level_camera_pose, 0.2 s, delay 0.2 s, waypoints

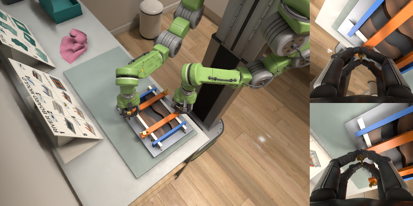R -52 866 474, 0 100 0, 97 0 26, 0, tips 18 -8 146, 18 5 146, -18 8 146, -18 -5 146. L 185 866 502, 0 100 0, -99 0 16, 0, tips 18 6 145, 18 -7 146, -18 -6 146, -18 7 146. Base. Camera 1789, 6 85 52, 100 -7 0
R487717368500600500597500526000t500500500i500500500m500500500r500500500 L546717375500600500401500516000t500500500i500500500m500500500r500500500 B500500500

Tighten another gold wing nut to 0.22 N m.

R487716368500600500597500525001t501524486i500471482m500464476r500529481 L546716375500600500418500557001t500478487i500533478m500531479r500468480
